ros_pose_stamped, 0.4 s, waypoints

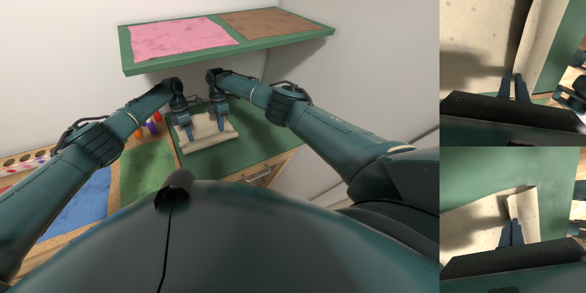R 539 -123 825, -37 -2 -93, -92 -16 37, 2. L 515 15 825, -36 -12 -92, -91 -16 38, 10. Base. Head -13 54. Camera 100 -16 1310, 57 -13 -81, -22 -97 0
right_pose: {position: {x: 0.5388, y: -0.1227, z: 0.8255}, orientation: {x: 0.749, y: -0.635, z: -0.139, w: 0.129}}
right_gripper: {position: 0.0023}
left_pose: {position: {x: 0.5150, y: 0.0154, z: 0.8251}, orientation: {x: 0.753, y: -0.628, z: -0.102, w: 0.167}}
left_gripper: {position: 0.0103}
base: {forward: 0.0000, left: 0.0000, turn_left: 0.000}
head: {pan: -0.226, tilt: 0.945}

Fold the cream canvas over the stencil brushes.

right_pose: {position: {x: 0.5430, y: -0.1219, z: 0.8258}, orientation: {x: 0.750, y: -0.637, z: -0.133, w: 0.118}}
right_gripper: {position: 0.0193}
left_pose: {position: {x: 0.5204, y: 0.0162, z: 0.8254}, orientation: {x: 0.755, y: -0.630, z: -0.094, w: 0.158}}
left_gripper: {position: 0.0200}
